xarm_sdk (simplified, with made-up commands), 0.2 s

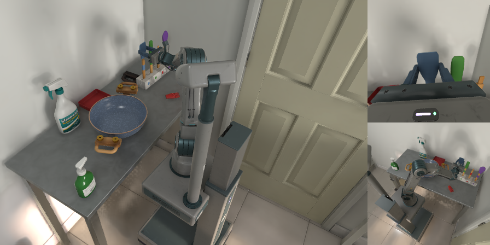R 578 -316 252, 100 2 -3, 2 -100 -1, 51. Base. Camera -353 765 1108, 36 -61 -71, -83 -56 6
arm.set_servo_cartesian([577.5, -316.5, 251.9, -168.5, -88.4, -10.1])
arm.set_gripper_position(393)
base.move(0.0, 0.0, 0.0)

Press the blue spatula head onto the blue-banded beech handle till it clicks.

arm.set_servo_cartesian([577.5, -316.6, 234.9, -171.7, -87.1, -6.9])
arm.set_gripper_position(269)
